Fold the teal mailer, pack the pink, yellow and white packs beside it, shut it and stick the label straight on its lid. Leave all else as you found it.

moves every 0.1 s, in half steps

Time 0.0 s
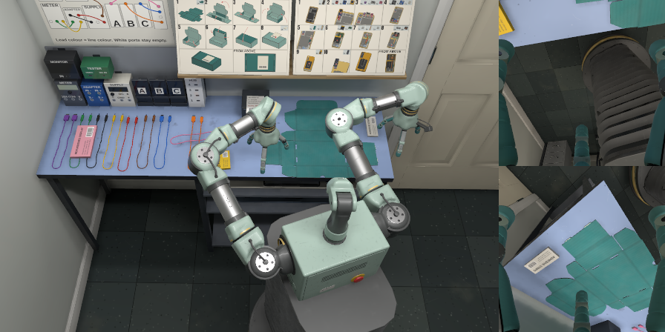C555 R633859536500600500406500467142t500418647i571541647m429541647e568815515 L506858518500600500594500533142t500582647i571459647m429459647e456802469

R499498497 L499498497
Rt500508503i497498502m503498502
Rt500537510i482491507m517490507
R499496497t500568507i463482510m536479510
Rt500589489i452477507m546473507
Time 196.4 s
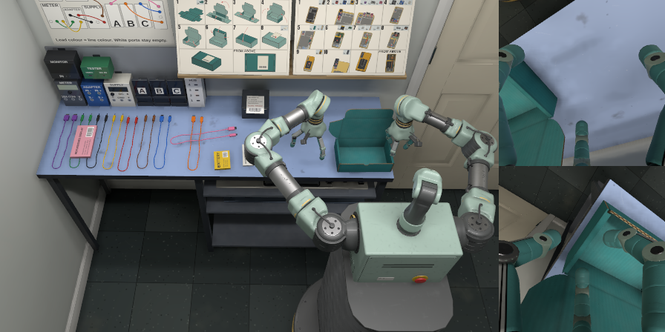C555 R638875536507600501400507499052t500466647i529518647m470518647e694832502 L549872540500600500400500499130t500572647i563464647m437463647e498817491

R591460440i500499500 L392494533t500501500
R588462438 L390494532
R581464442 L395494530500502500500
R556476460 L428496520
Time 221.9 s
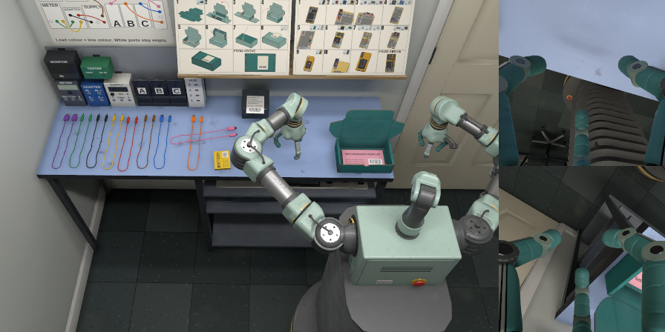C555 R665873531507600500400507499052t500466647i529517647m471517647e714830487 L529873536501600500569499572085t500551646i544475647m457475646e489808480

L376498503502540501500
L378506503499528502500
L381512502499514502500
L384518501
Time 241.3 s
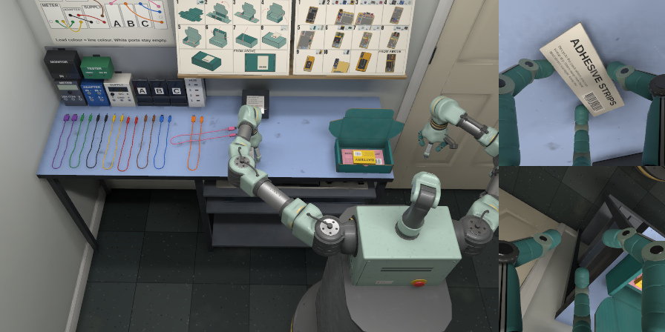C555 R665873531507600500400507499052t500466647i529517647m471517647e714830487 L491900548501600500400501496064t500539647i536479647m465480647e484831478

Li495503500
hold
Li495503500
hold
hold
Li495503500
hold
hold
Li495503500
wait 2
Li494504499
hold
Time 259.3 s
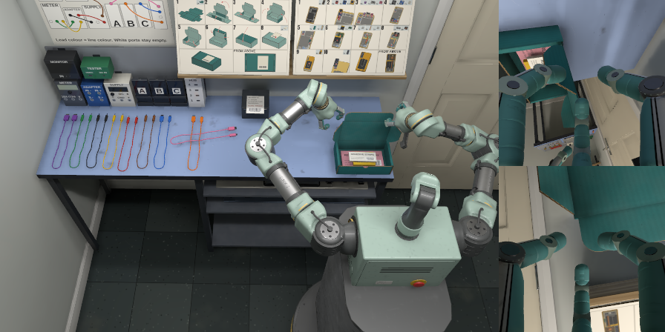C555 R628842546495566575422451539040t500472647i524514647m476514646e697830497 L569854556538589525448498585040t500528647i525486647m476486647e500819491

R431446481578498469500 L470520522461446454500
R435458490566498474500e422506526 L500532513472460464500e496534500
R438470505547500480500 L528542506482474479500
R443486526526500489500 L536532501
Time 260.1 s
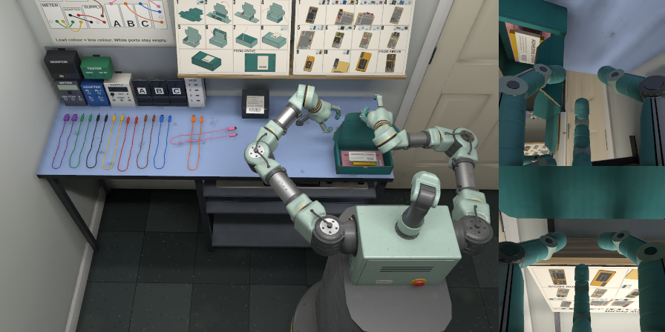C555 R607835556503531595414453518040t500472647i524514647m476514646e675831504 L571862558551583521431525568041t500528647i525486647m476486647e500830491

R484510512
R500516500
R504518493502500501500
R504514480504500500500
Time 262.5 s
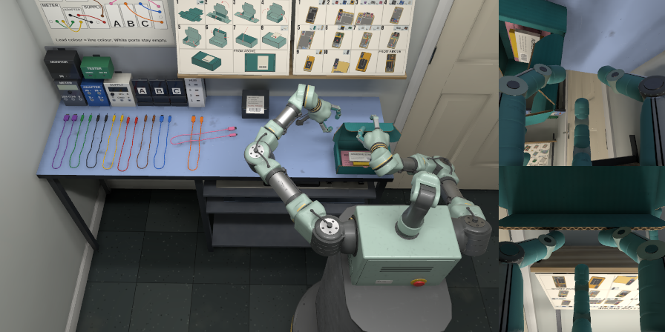C555 R606846542502532595414452518043t500471647i528513648m476514646e664863498 L571861559551583521432525569041t500528647i525486647m476486647e500830491

Ri501502500e484490505
Ri497501499
Ri496500499
hold
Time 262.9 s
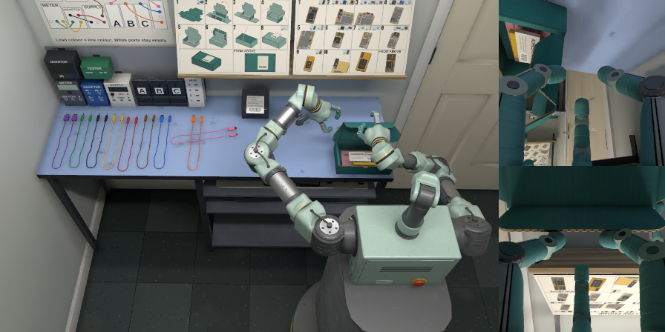C555 R606845542502535594414453519041t500471647i526514647m476514646e661863498 L571862559551583521432525568041t500528647i525486647m476486647e500830491

hold
Ri499500500
R503494495e498504499
Re492516494 L504498497
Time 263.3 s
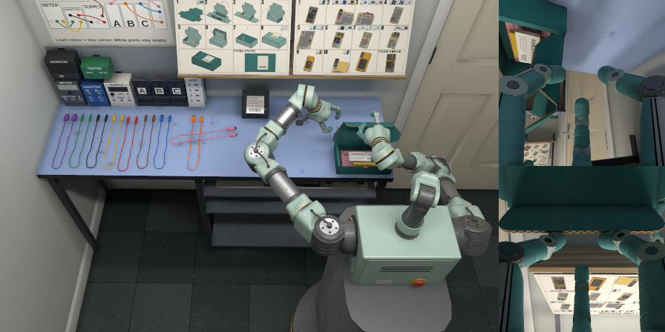C555 R606844542503534594414453519041t500471647i525514647m476514646e661863498 L571862559551583521432525569041t500528647i525486647m476486647e500830491

hold
hold
R503496495
hold
hold
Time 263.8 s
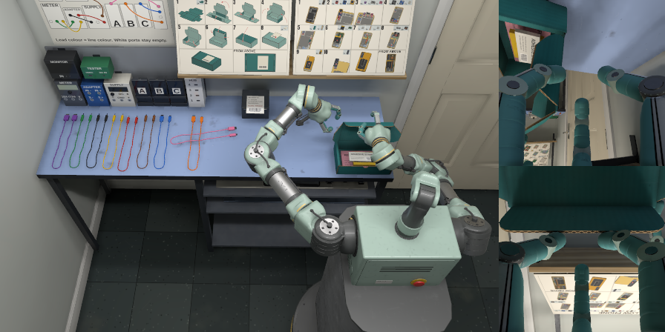C555 R606844542502534594414453519040t500472647i525514647m476514646e659866497 L571862559551583521432525568041t500528647i525486647m476486647e500830491

R502496496 L502496501 B499500500
R503496504 L502496505 B497500500
R504496509 L503496511 B493501500
R505496516t500501499 L505496516 B490501500
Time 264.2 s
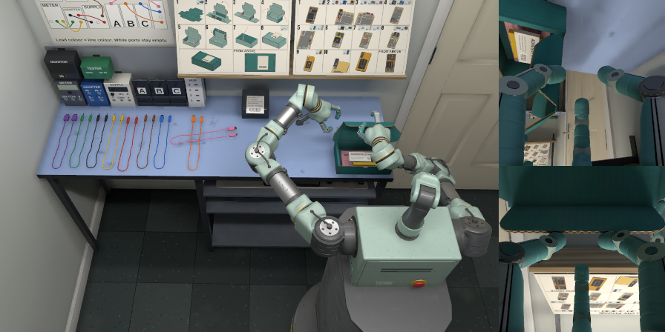C555 R606844542503534594414453520040t500472647i525514647m476514646e661864496 L571862559551583521432525568041t500528647i525486647m476486647e501830490

R504496518 L505496521 B488501500
R504494522 L504496527 B487501500
R505496528e531452514 L504498530 B486501500
R505496525e526458511 L504498527 B487501500
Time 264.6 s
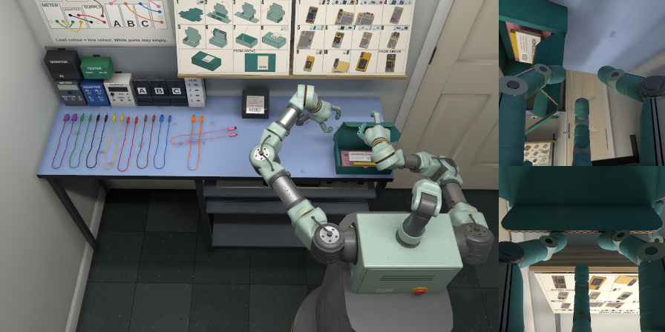C555 R606844542503534594414453520040t500473646i524514647m476514646e665857494 L571862558551583521432525569041t500528647i525486647m476486647e504829488

R505496521 L503498520 B489501500
R501498514 L503496515 B492500499
R502498508 L501498510
hold
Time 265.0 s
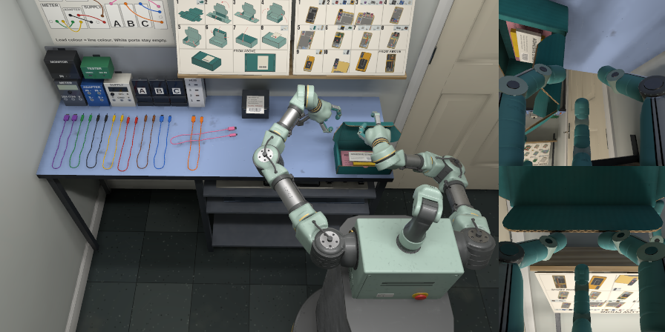C555 R606844542503534594414453520040t500473646i524514647m476514646e668853491 L571861558551583521432525569041t500528647i525486647m476486647e507828486

R504498500
hold
hold
hold
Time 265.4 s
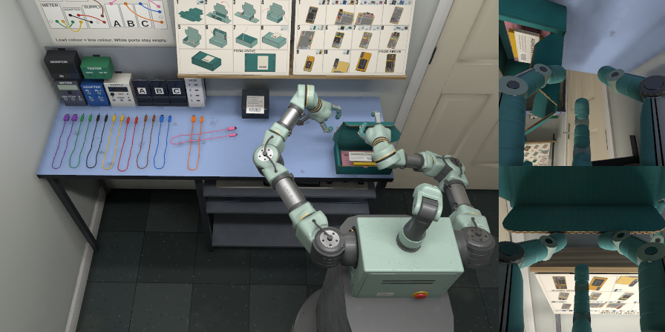C555 R606844542503534594414453520039t500473646i524514647m476514646e668853491 L571862559551583521432525569041t500528647i525486647m476486647e507828486

hold
hold
R506496497496502503500
R530494500479508523500
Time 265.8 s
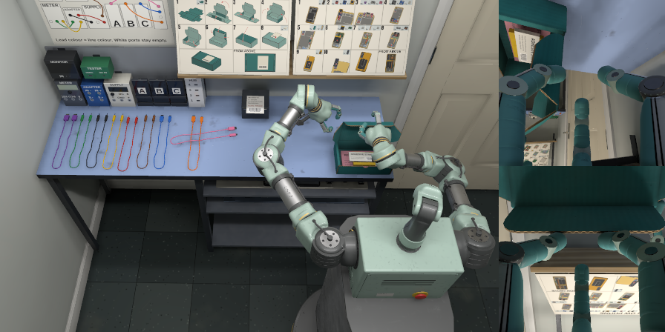C555 R607844542503536593414452521039t500473646i524514647m476514646e668853491 L571862559551583521432525569041t500528647i525486647m476486647e507828486

R555490503457514543500e530484500
R575490504442520557500t500499501e572434505
R584490504437522562500e595418501
R588494502436524563500t500498501
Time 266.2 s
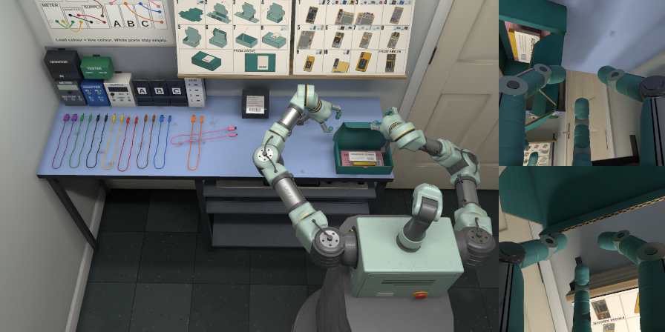C555 R619844543496565576438439549039t500473646i524514647m476514646e678845491 L571862559551583521432525569041t500528647i525486647m476486647e507828486

R585500503435522565500
R585502503436522563500
R586506505436522563500
R587508503436522563500e560508473
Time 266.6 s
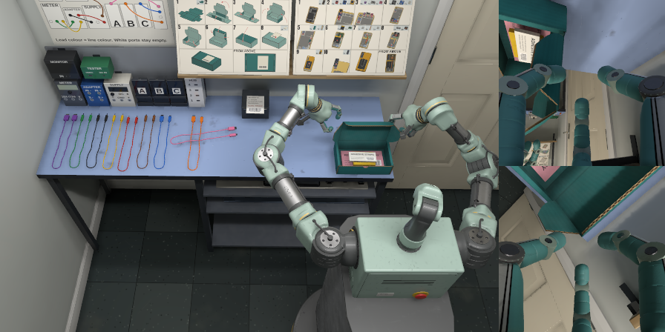C555 R634846543474584547471447580040t500472647i524514647m476514646e694840487 L571862559551583521432525569041t500528647i525486647m476486647e507828486

R583514506440520561500
R569526519450516550500
R551540536462512536500
R523552553480508521500
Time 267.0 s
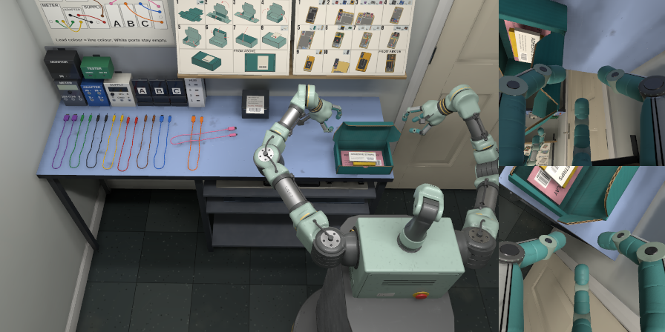C555 R646851547452584525493468595040t500472647i524514647m476514646e701843483 L572861559551583521432525569041t500528647i525486647m476486647e507828486

R498560558491504509500 L500498496
R473556538 L506500485
R458548511e456538510 L512502473499500502500
R458530489496496498500 L520502467495502502500
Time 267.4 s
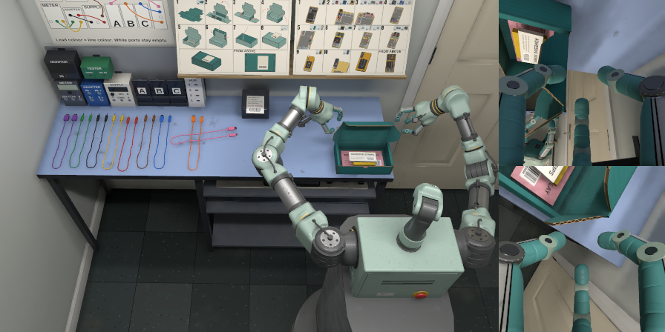C555 R642860554450583523495471595040t500472647i524514647m476514646e694849485 L572862557551583521432525569041t500528647i525486647m476486647e506828486

R466516479491494500500 L523502469488506501500
R474506477491494500500 L524504472488506501500
R477506476 L525506475
R476504478t500501500 L527506476
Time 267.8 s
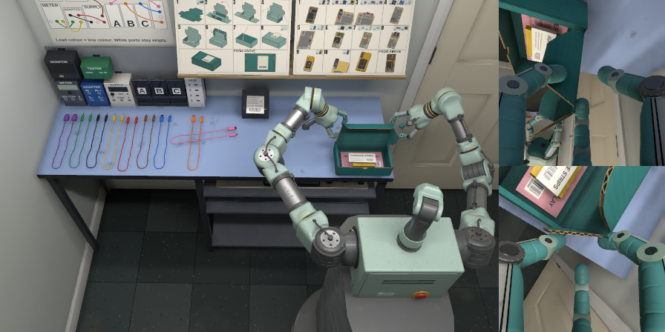C555 R636864550450585518492475596040t500472647i524514647m476514646e692850486 L577863552551585514433528569040t500528647i525487647m476486647e508828486

R472502480 L527504478
R469502486 L531502485i499498500
R466502491 L532502488i499497500
R476500494 L524502493i499496500
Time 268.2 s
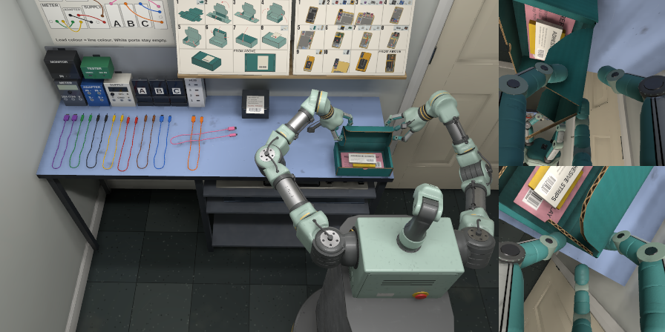C555 R631864548450585518492475596040t500472647i524515647m476514646e691852486 L582864549551585514433528569040t500528647i525488646m475486646e509829487

Rt500500499i500499500
Li499495500
Lm500499500
Li498496500
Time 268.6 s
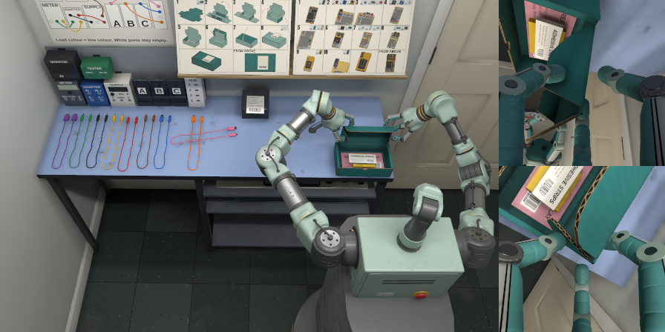C555 R630864548450585518492475596040t500472646i524514647m476514646e690852486 L583865549551585514433528569041t500528647i526486646m475486646e509830487

hold
R499500493t500500501 L501500494503500499500i497497500
R501508482504504500500i501499500 L501508485507498499500m501499500
R503516470509508500500e515540481 L501516473510496499500
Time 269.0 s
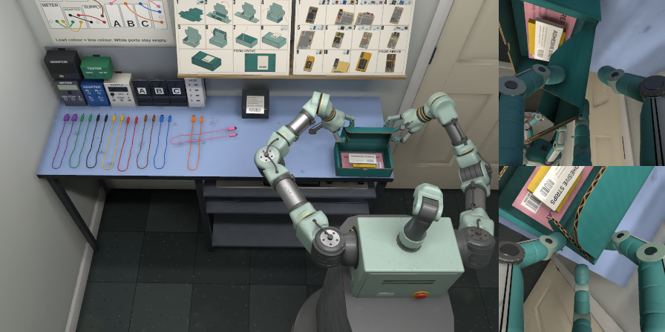C555 R630865547450585518492474596039t500472646i524514647m476514646e691853485 L583865548551585516433527569041t500528647i525485646m475486646e508831486

R504522463513510500500 L500520466512494499500
R504522463513510500500 L499524463514492499500
R504528468516510500500t500499500 L496526469516492500500i498499501
R503526474514508499500 L495528475514492499500m502499500
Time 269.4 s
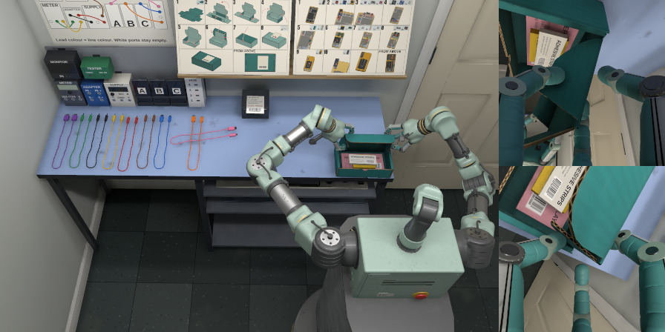C555 R631870541452582530499465594041t500472647i525515647m476514646e696861480 L582870542550582526430521568042t500528647i524484647m474486647e502836482

R502518483i499498500 L499518486i498500500
R500506491504502500500
Li499501500m503500500
R501500498
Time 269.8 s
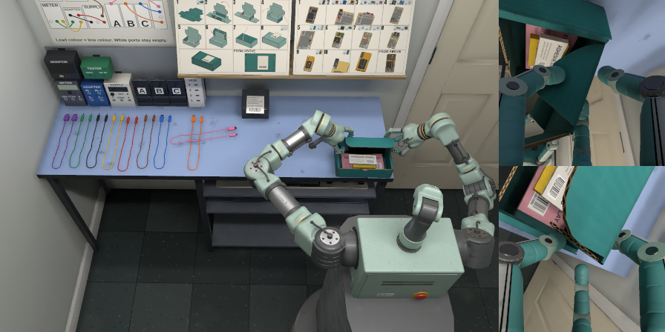C555 R631871539452581533500462593041t500472646i525515647m476514646e697865477 L582872542550581529429520568042t500528647i524485647m475485647e499838481

Ri498497499 Lm503500500
Li499501499m503500499
hold
R500504496503502499500i497497499 L498504495504498500500i498501499m504500499
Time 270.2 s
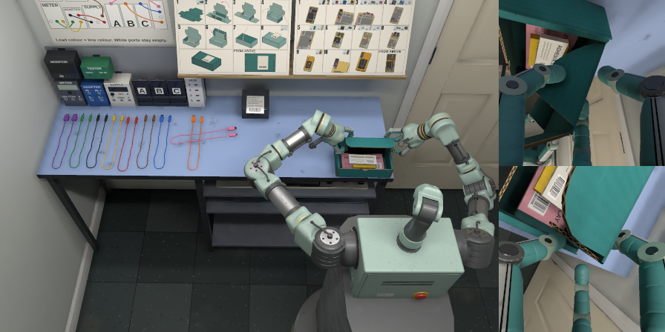C555 R631872539452581533500462593041t500472647i525515647m476514646e697865477 L582872542550581529429520568041t500528647i525486647m475486647e499838481

R500514487509506500500 L495514488511494501500
R504524480514510499500i497496499 L490524481516492500500
R508528477518512501500e504556463 L486528479518490501500
R510530481519512499500e499560459 L485530481519488499500
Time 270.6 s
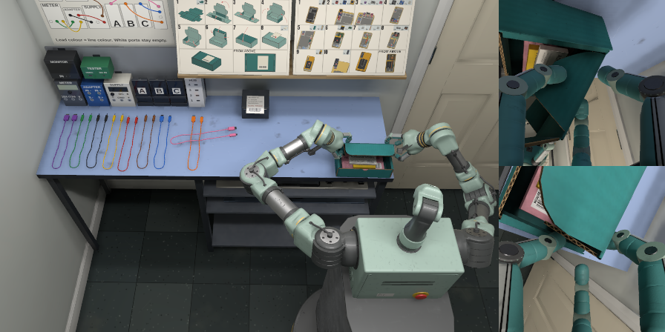C555 R632876537455578543505454589040t500472647i524514647m476514646e698871473 L580876539548578539426513565041t500528647i524487647m476485647e496842477

R511532483521512500500t500501500 L487532486521488500500m503501499
R509528487519510499500 L491528488519490499500
hold
R502506496 Li499499500
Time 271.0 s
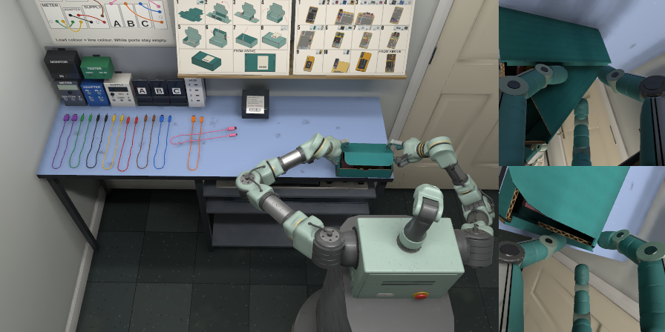C555 R634880535457574553510446584040t500472647i525513647m476514646e698880466 L579880538546574549422508562040t500528647i524487646m476485647e492847473

hold
Ri497498499 Li500498500m502502500
hold
R505496498 L494496499
R519492499 L481492501i500498500
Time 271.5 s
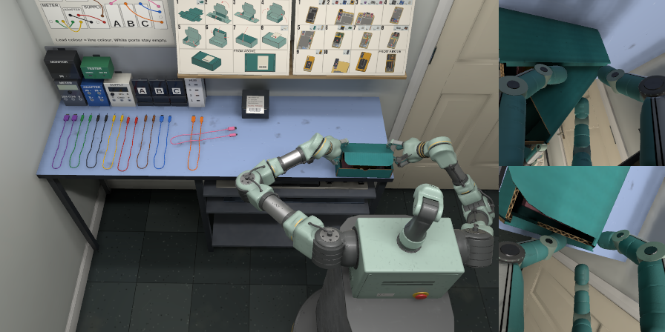C555 R634880535457574552510446584039t500473647i524514646m476514646e699880466 L579880538546574549422508562039t500528647i524487646m476486647e492847473

R533488502500502500500i497499499 L469486504
R540484501i498499500 L463482505m501500499
R533466497497502494500 L460488515502510505500i501500500
R523434487486506479500i501500500 L456500535507534517500i501501500m500499499
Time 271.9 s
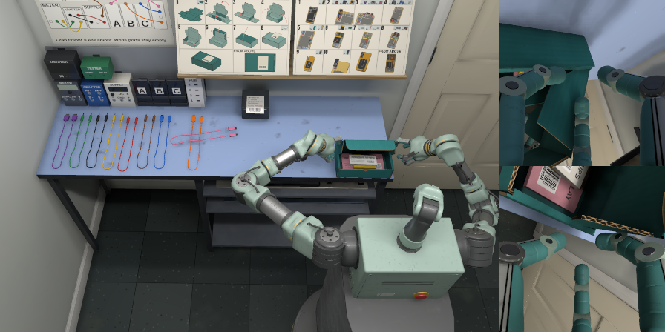C555 R640877535460575552510447584038t500473647i522513646m476514646e703877465 L571879540547575548424506565039t500528647i524485646m478487646e488845470

R513402480478510465500i502501500 L452510556510558528500m499499500e510462519
R508388477473514458500 L450514568512570533500m498499501e526460532
R509384475471516457500 L450514571513574534500e541460542
R510384473471516457500 L453514570514576537500
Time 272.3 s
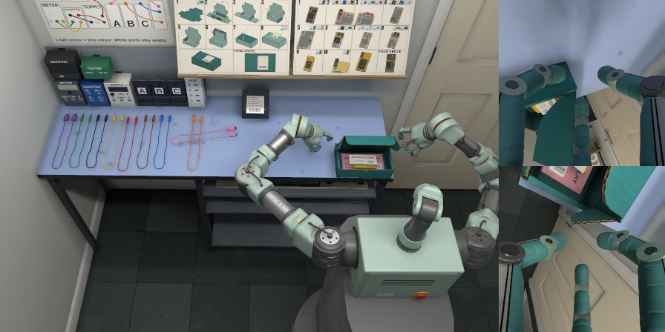C555 R643858531485590540505460591039t500472647i524514646m476514646e706846480 L562882552548581533458489590040t500528647i525486646m476486647e491839474

R500390475472514460500 L467514566513572534500
R460422490476510473500e429358539 L500514555511556526500
R418458504480504487500e402422543 L537518545508538518500
R388486515481502497500e385468545 L574524535
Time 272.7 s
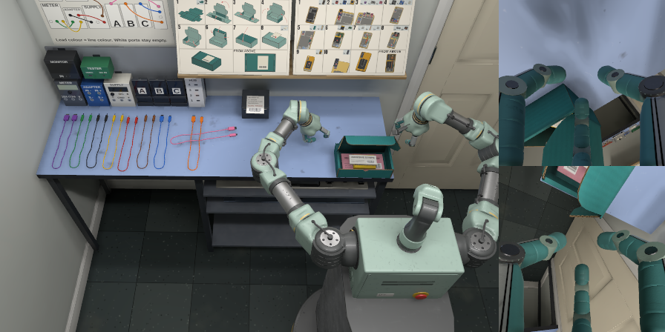C555 R635846530501596527505473596039t500472647i524514646m476514646e696817487 L563886562545587522492479598040t500528647i525486646m476486647e504834484

R381498518482500499500e378482541 L593524525503508506500
R384506513484500500500e383492532 L598524512
R392514508486498501500e386504527 L590524501
R395520505486500501500e387514521 L580526491
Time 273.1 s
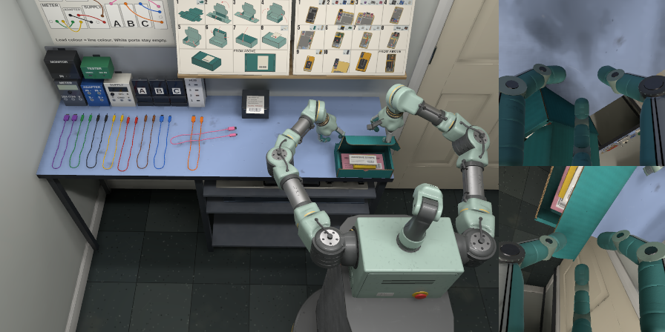C555 R614848533501599516505484599039t500472647i524514646m476514646e675814493 L580891565543587522494478597040t500528647i525486646m476486647e518837490

R402526504483500502500 L566520488
R425538505480500503500 L540512490
R452546504478500502500 L517504493
R481532501
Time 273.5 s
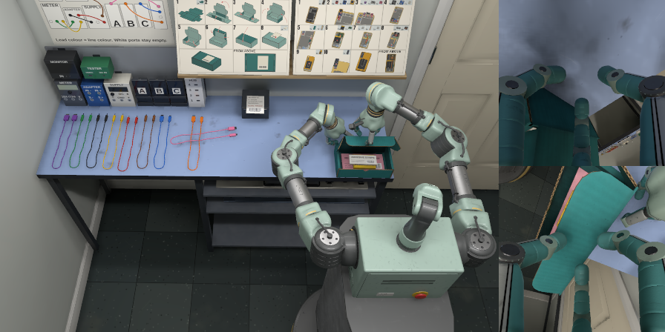C555 R601855534501600503505497600039t500473646i524514646m476514646e658817495 L587893563543587522494478597040t500528647i525486646m476486647e522838491

R495514497495500502500t500499500
R502500496 L502496496
hold
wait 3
R503500499
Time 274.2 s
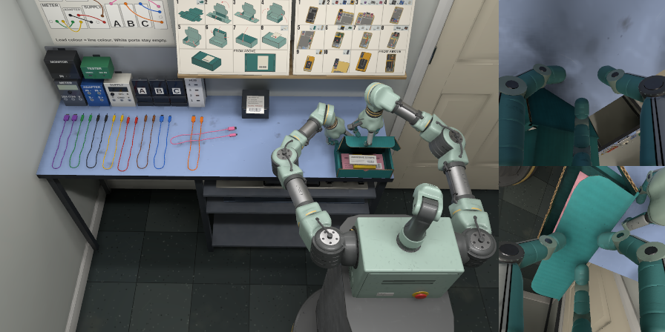C555 R601856534500600502505498600039t500472646i524514646m476514646e657818495 L587893563543587522494478597040t500528647i525486646m476486647e522838491

Rt500499501
hold
hold
R501498498
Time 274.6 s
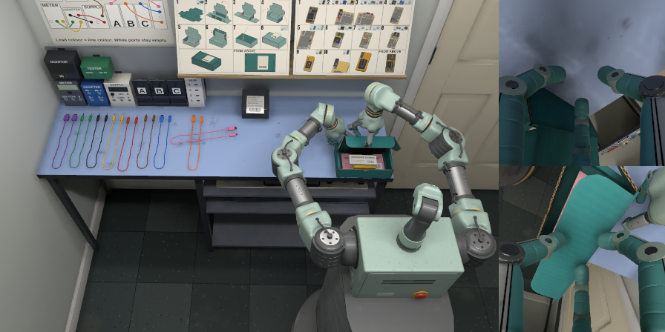C555 R601856534500600502505498600040t500472647i524514646m476514646e657818495 L587893563543587522494478597040t500528647i525486646m476486647e522838491

hold
L499496497
R504476497 L474484502
R508448498 L438466510500498500500
R539440496t500501499 L423448504491482495500
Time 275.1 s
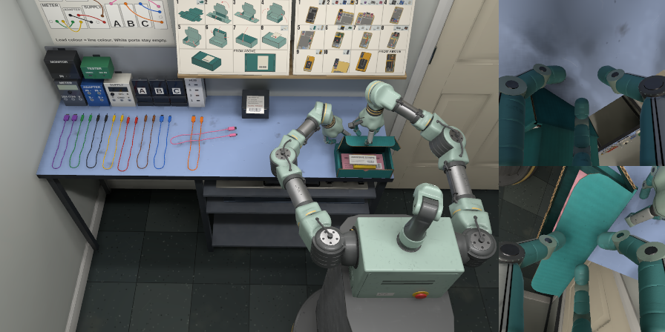C555 R601853534500600502505498600040t500471647i524514646m476514646e657816495 L582891564543587522494478597040t500528647i525486646m476486647e520837491

R576458493 L432440486478464486500
R608482492 L451438469466446479500
R622492493 L462438461458436477500
R618502504505494512500 L466438457454430475500
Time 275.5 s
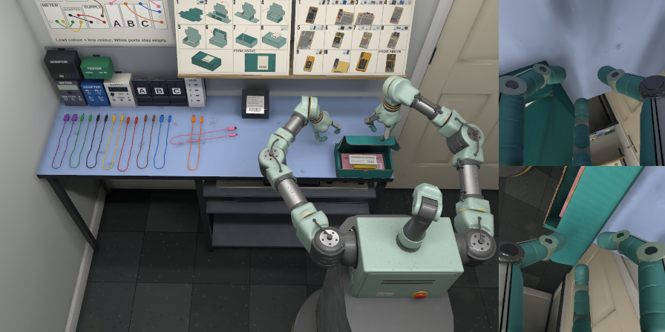C555 R617848533500600503505497600039t500472646i524514646m476514646e672811493 L572881561546586520465497594040t500528647i525486646m476486647e510833487

R609514518512488529500 L467442452454430475500
R600530533521482545500 L479444450463442480500
R597540543526480557500e602662462 L501446453475462487500
R589546546528480558500 L523448458488482493500
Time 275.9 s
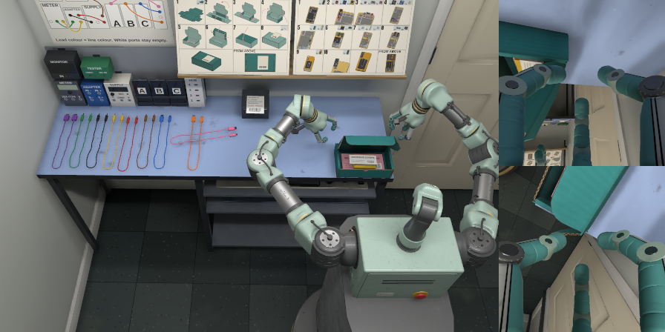C555 R635852539475596512497487599039t500472646i524514646m476514646e694829488 L568871553550584518435524572040t500528647i525486646m476486647e501830482

R578550542528482554500 L535452460
R539552528521488536500 L530464469498498499500
R498554512 L517480482
R477538501504498505500 L504492493
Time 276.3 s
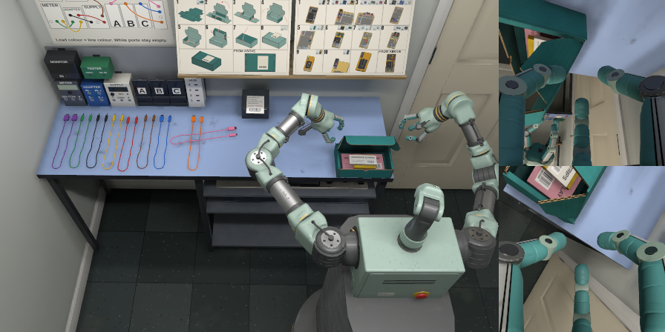C555 R643862545450584521494473596039t500472646i524514646m476514646e700851481 L573864547551584518433526569040t500528647i525486646m476486647e500827482

R479520498
hold
hold
hold
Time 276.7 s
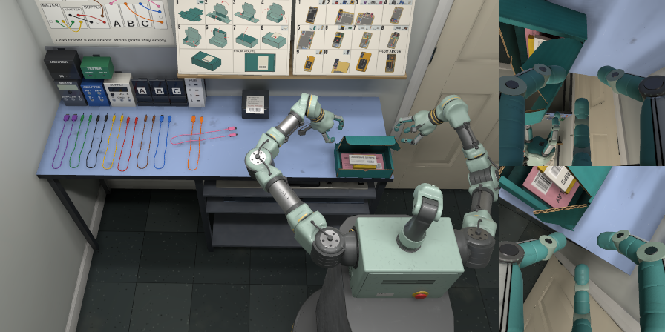C555 R641865545450584521494472596039t500472646i524514646m476514646e699854481 L573864547551584517433526569040t500528647i525486646m476486647e500827482

R491506484497496501500 L507508479496500500500
R480514473493492501500 L513516464494500499500
R473512479e481512506 L520514467
R472500492 L525502486
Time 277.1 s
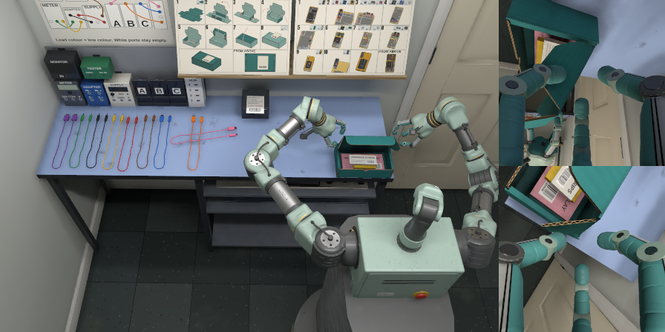C555 R638867542449585517491475596039t500472646i524514646m476514646e698855481 L575867543551584515433528569040t500528647i525486646m476486647e499828481

R471494503 L529494502
R473494504 L530494503499500502500
R471500498 L530498498
R472504492 L529502493
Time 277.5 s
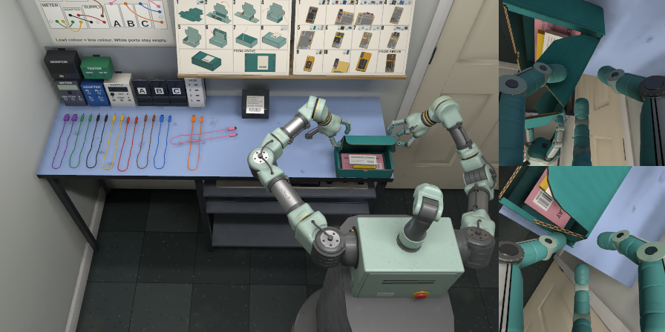C555 R633867543450585517491476597039t500472646i524514646m476514646e695855483 L580866544551585515433528568041t500528647i526487646m476486647e503828483

R480504491t500500501 L521504491i498498501
hold
Rt500499501 Li498496501
Li498496500
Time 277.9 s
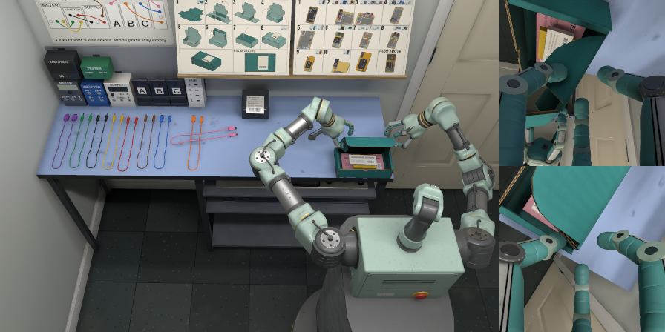C555 R631867542450585517491476597039t500472647i524514646m476514646e694855483 L582867543551585515433528568041t500528647i526488647m476486647e504828484

Li497496500
Li497496500
R498500495504502500500 L500500496503498499500i497496500
R500510487513508500500 L499508488514494499500i497495500
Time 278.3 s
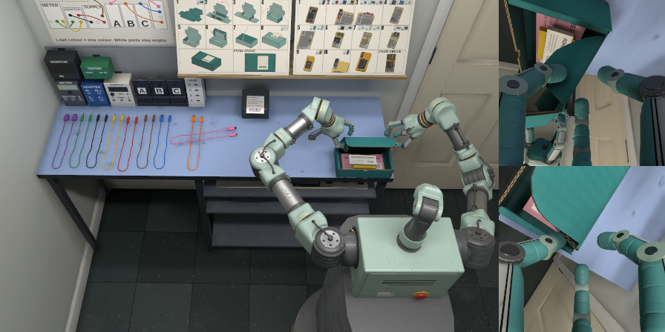C555 R631867542450585517491475596039t500472647i524514646m476514646e694856483 L582867543551585515433528568040t500528647i525487647m476486647e503829484

R501518478522516501500 L497518480523488499500
R501524473525518500500 L497524476526486498500
R501524473522516501500 L497526476522488498500
R503528477518512501500e504556468 L496528478517490498500
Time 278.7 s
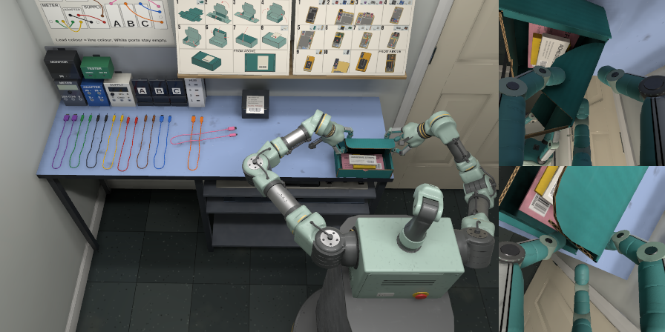C555 R631871538452581533499462593040t500472647i524514646m476514646e697865477 L581871540550581530428519567041t500528647i523484647m476486647e497833479

R504530480514510499500t500500499e501554469 L495530479514492499500i500500499
R508530481514508499500 L492530482516490500500
R509530482516510500500 L488530484518490501500
R513532484519512499500 L488530484518488501500i500501500
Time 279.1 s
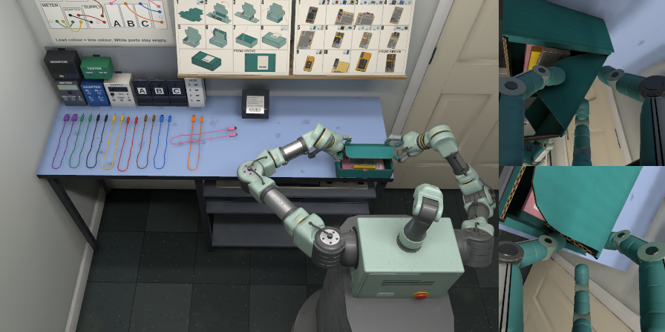C555 R632877536455578543505454588040t500472646i525515646m476514646e698874471 L580877537548578541424513564041t500528647i524484646m475486647e492838476

R514526487519512499500i498499500m502499500 L490528485518490501500
R523512492t500504499i494496498m506497498 L491518491
R530494498506502501500t500506499i491494497m508495497 L493508496i500500501m502500500
R539484503t500499501i500499500m498501501 Lm503501499
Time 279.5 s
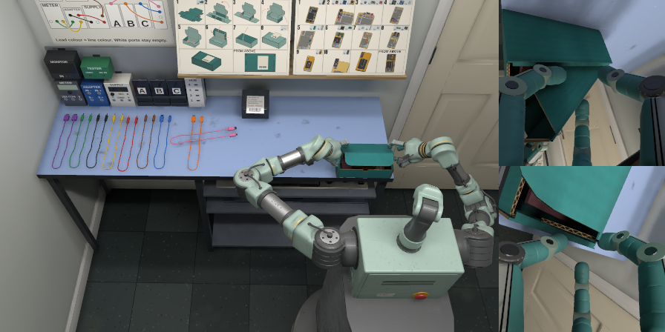C555 R636880534457574552509446584032t500475645i522513646m481511645e701880465 L578880536546574549421508561042t500528647i524486646m473485647e490842473

R536474497496502495500 L499498497500498500500
R523448478486506479500e524416545 L499498497m504502498
R509422457475512462500e517360577 Lm505502498
R503408447471514453500e509316589 Li500499500
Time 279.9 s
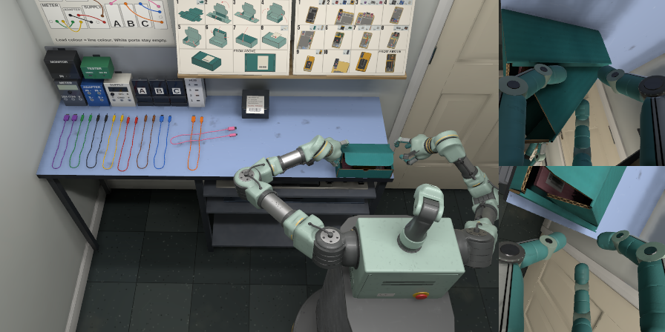C555 R641873531467581548506451587039t500472647i524514646m476514647e705867471 L578880536545574550421508561041t500528647i524486647m474486647e490842472

R502410446470516450500e499296579 Lm505501499
R488422455472516455500e477308565 Lm506501499
R469434465474514463500
R435458481481508476500
